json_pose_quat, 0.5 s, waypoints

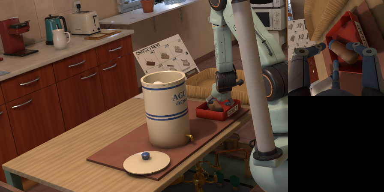R 413 -257 95, 56 -55 -61, -25 59 -77, 61, tips 0 -39 147, 34 20 147, -33 19 147. Base. Camera -758 1313 814, 69 -65 -32, -71 -69 -13
{"arm": {"position": [0.413, -0.257, 0.095], "rotation": [0.219, -0.242, 0.865, -0.382], "gripper": 0.061, "thumb": [0.000, -0.039, 0.147], "index": [0.034, 0.020, 0.147], "middle": [-0.033, 0.019, 0.147]}, "base": [0.000, 0.000, 0.000]}

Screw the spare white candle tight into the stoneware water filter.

{"arm": {"position": [0.417, -0.255, 0.133], "rotation": [0.219, -0.256, 0.887, -0.315], "gripper": 0.047, "thumb": [0.000, -0.031, 0.145], "index": [0.025, 0.014, 0.145], "middle": [-0.024, 0.014, 0.145]}}
